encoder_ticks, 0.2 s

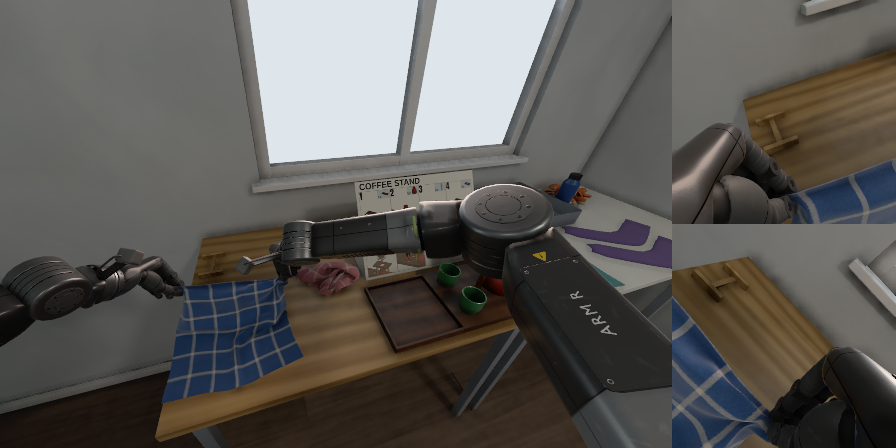R joints 104 11 -112 82 60 -49 69, 597 49 890, 10 1 -100, 93 35 10, 0, tips 15 42 124, 19 54 127, 4 51 126, -12 43 120, -27 49 109. L joints 72 66 -70 104 64 -46 58, 563 279 910, 13 -41 -90, -99 -14 -7, 0, tips 13 -44 124, 22 -50 125, 3 -49 125, -12 -47 122, -28 -49 109. Torso joints 245. Base. Camera 127 -11 1353, 82 -13 -55, -14 -99 1
3235,2170,771,2986,2732,1493,2835,0,15,42,124,19,54,127,4,51,126,-12,43,120,-27,49,109,2867,2803,1252,3228,2780,1523,2708,0,13,-44,124,22,-50,125,3,-49,125,-12,-47,122,-28,-49,109,245,0,0,2048

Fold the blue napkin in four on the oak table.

3227,2164,769,2969,2727,1502,2832,0,18,69,111,20,34,118,5,42,121,-12,43,120,-27,49,109,2863,2795,1250,3213,2774,1532,2705,0,19,-72,110,19,-32,117,5,-41,121,-12,-48,122,-28,-49,109,245,0,0,2048
